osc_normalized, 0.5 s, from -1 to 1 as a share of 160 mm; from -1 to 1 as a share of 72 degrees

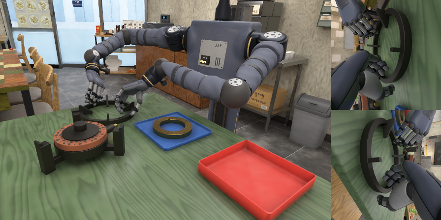R 503 -378 832, 57 -3 -82, 4 100 0, 34, tips 15 24 124, 21 76 125, 4 69 125, -12 70 122, -28 72 109. L 479 -168 833, 55 16 -82, -27 96 0, 33, tips 15 -24 124, 21 -76 125, 4 -70 125, -12 -70 122, -28 -72 109. Camera 1037 434 1194, -74 -55 -40, -60 80 2

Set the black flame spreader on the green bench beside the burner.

[-0.001, -0.006, 0.235, 0.000, 0.000, 0.000, 0.37, 0.000, 0.000, 0.000, 0.000, -0.023, 0.001, 0.000, 0.000, 0.000, 0.000, 0.000, 0.000, 0.000, 0.000, 0.000, 0.001, 0.003, 0.237, 0.000, 0.000, 0.000, 0.37, 0.000, 0.000, 0.000, 0.000, 0.010, 0.002, 0.000, 0.000, 0.000, 0.000, 0.000, 0.000, 0.000, 0.000, 0.000]
